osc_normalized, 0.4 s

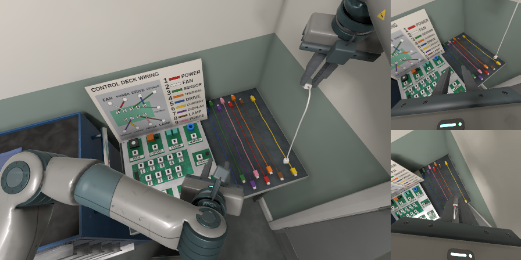R 674 -504 420, 18 -7 -98, -37 -93 0, 15. L 525 -270 258, 69 -20 -69, -27 -96 0, 36. Base. Camera 335 -225 805, 49 2 -87, -4 -100 -5

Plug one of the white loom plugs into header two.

[-0.043, 0.209, 0.102, 0.076, 0.124, -0.437, 1.00, 0.000, 0.000, 0.000, 0.000, 0.000, 0.000, 0.44, 0.000, 0.000, 0.000]
